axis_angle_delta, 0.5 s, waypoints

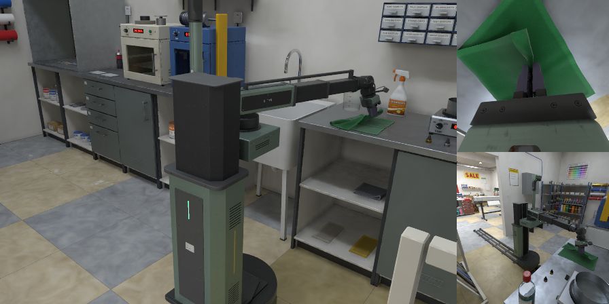R 869 -290 948, 27 -25 -93, -49 -87 9, 5. Base. Camera -1202 -900 1485, 74 57 -36, 62 -79 1

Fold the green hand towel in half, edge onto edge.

position: 3.6 -2.3 0.8; rotation: -0.50 0.05 0.87 20.5; gripper: 0.5
base: 0.0 0.0 0.0
